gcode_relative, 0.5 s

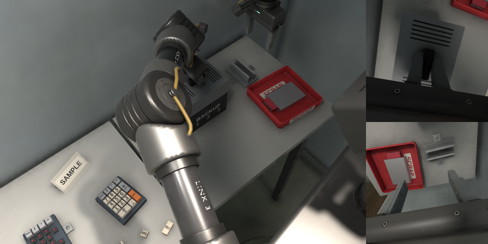R 509 -372 202, 0 0 -100, 99 -15 0, 72. L 564 -168 162, -5 -34 -94, -99 15 0, 15. Camera 102 324 968, 40 -37 -84, -72 -69 -5

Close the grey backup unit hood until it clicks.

T1 G91 G1 X2.3 Y-1.9 Z-0.6
T2 G91 G1 X0.0 Y0.0 Z1.9 A0.0 B0.0 C0.0 S0.0
